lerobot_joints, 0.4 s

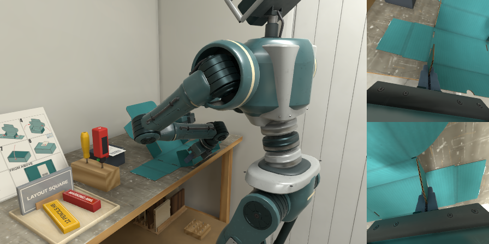R joints 51 15 -43 56 43 -102 18, 543 -194 52, -16 -3 -99, 12 -99 2, 2. L joints 55 13 -109 113 10 -103 116, 351 15 47, 67 10 -73, 14 -99 -1, 2. Torso joints 440. Base. Camera -367 804 507, 66 -70 -27, -73 -69 0
{"right_j1.pos": 51.4, "right_j2.pos": 15.1, "right_j3.pos": -43.0, "right_j4.pos": 56.4, "right_j5.pos": 42.6, "right_j6.pos": -101.8, "right_j7.pos": 17.5, "right_grip.pos": 2, "left_j1.pos": 54.7, "left_j2.pos": 12.5, "left_j3.pos": -109.0, "left_j4.pos": 113.0, "left_j5.pos": 9.6, "left_j6.pos": -102.6, "left_j7.pos": 115.5, "left_grip.pos": 2, "t1.pos": 440.0, "forward.pos": 0.0, "left.pos": 0.0, "turn_left.pos": 0.0}

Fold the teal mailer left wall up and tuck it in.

{"right_j1.pos": 48.0, "right_j2.pos": 17.0, "right_j3.pos": -42.9, "right_j4.pos": 64.0, "right_j5.pos": 40.5, "right_j6.pos": -100.4, "right_j7.pos": 22.7, "right_grip.pos": 0, "left_j1.pos": 56.9, "left_j2.pos": 17.3, "left_j3.pos": -95.7, "left_j4.pos": 111.3, "left_j5.pos": 31.7, "left_j6.pos": -94.7, "left_j7.pos": 104.0, "left_grip.pos": 1, "t1.pos": 440.1, "forward.pos": 0.1, "left.pos": 0.0, "turn_left.pos": 0.0}
